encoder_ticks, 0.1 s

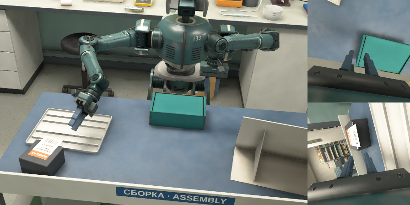R joints 101 48 -104 75 -139 53 -23, 714 -408 113, 81 -35 -47, -46 11 -88, 30. L joints 120 29 -98 86 -69 96 -125, 488 122 173, 9 0 -100, -3 -100 0, 30. Torso joints 263. Base. Camera 1801 -38 1013, -82 -5 -57, -8 100 3
3196,2599,870,2906,471,2650,1786,30,3414,2377,934,3029,1267,3136,630,30,263,0,0,2048

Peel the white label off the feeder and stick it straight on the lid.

3163,2619,846,2903,341,2613,1898,30,3413,2377,933,3032,1266,3134,633,30,265,0,0,2048
